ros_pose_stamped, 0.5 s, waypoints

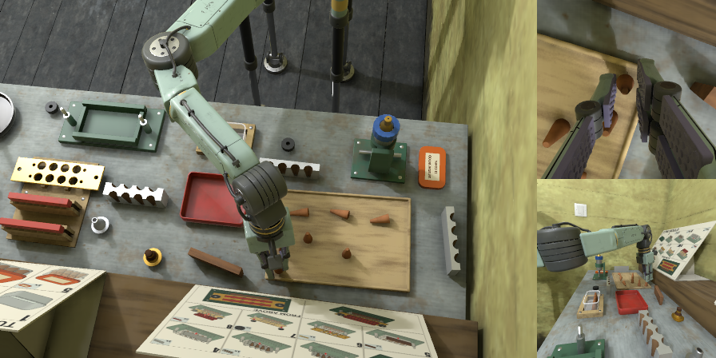R 876 137 60, 25 10 -96, 39 -92 0, 17. Camera 1135 264 1130, -37 -15 -92, -21 97 -8
pose: {position: {x: 0.8755, y: 0.1371, z: 0.0597}, orientation: {x: -0.971, y: -0.196, z: -0.132, w: 0.025}}
gripper: {position: 0.0174}

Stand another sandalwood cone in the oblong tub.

pose: {position: {x: 0.8752, y: 0.1374, z: 0.0595}, orientation: {x: -0.972, y: -0.195, z: -0.130, w: 0.027}}
gripper: {position: 0.0074}
